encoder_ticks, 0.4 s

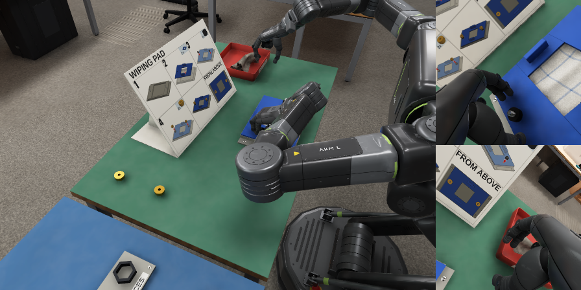R joints 96 63 -86 115 61 -71 57, 514 -267 142, 0 0 -100, 100 -1 0, 50, tips 15 14 124, 24 79 125, 7 79 125, -10 41 66, -22 39 59. L joints 82 27 -94 127 37 -89 90, 401 21 41, 0 0 -100, -99 17 0, 60, tips 15 -9 124, 24 -84 125, 6 -84 125, -10 -40 65, -21 -39 59. Torso joints 224. Base. Camera 250 753 720, 29 -64 -71, -91 -42 0
3139,2768,1067,3361,2741,1236,2695,50,15,14,124,24,79,125,7,79,125,-10,41,66,-22,39,59,2982,2359,982,3489,2467,1030,3077,60,15,-9,124,24,-84,125,6,-84,125,-10,-40,65,-21,-39,59,224,0,0,2048

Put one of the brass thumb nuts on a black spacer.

3140,2767,1067,3362,2740,1235,2696,50,15,14,124,23,79,125,7,79,125,-10,41,66,-21,39,59,3022,2459,1035,3495,2543,1079,2981,60,15,-9,124,24,-84,125,6,-84,125,-10,-40,66,-21,-39,59,224,0,0,2048
